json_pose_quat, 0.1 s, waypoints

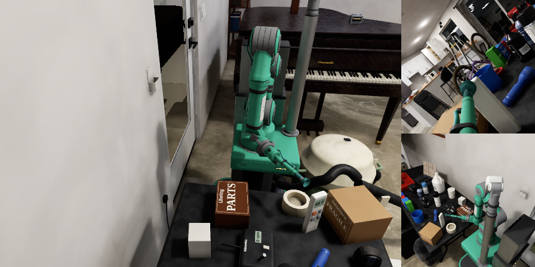R 449 165 924, 79 61 0, 52 -67 -52, 40. Camera 1201 -44 1596, -82 -16 -55, -18 98 -2
{"arm": {"position": [0.449, 0.165, 0.924], "rotation": [0.402, -0.706, -0.038, -0.582], "gripper": 0.040}}

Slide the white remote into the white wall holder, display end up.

{"arm": {"position": [0.453, 0.168, 0.898], "rotation": [0.365, -0.709, -0.017, -0.603]}}
